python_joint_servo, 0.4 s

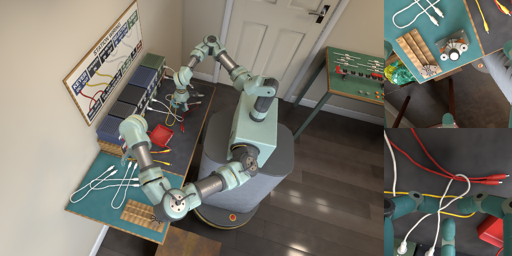R joints 105 45 -108 122 123 -93 25, 418 -202 98, 0 0 -100, 23 97 0, 24, tips 0 -20 132, 18 10 132, -17 10 133. L joints 119 49 -92 98 -118 135 -88, 458 282 310, 0 0 -100, 0 -100 0, 142, tips 0 82 147, 71 -41 147, -71 -41 147. Torso joints 268. Base. Camera 201 659 1190, 9 -55 -83, -97 -23 5
right.servo_j([1.825, 0.794, -1.890, 2.121, 2.139, -1.624, 0.435])
right.gripper.move(0.024)
right.move_thumb(0.000, -0.020, 0.132)
right.move_index(0.018, 0.010, 0.132)
right.move_middle(-0.017, 0.010, 0.133)
left.servo_j([2.085, 0.854, -1.614, 1.713, -2.060, 2.359, -1.542])
left.gripper.move(0.142)
left.move_thumb(0.000, 0.082, 0.147)
left.move_index(0.071, -0.041, 0.147)
left.move_middle(-0.071, -0.041, 0.147)
torso.move(0.268)
base.move(0.000, 0.000, 0.000)

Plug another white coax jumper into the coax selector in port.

right.servo_j([1.899, 0.839, -2.010, 1.991, 2.160, -1.565, 0.927])
right.move_thumb(0.000, -0.021, 0.133)
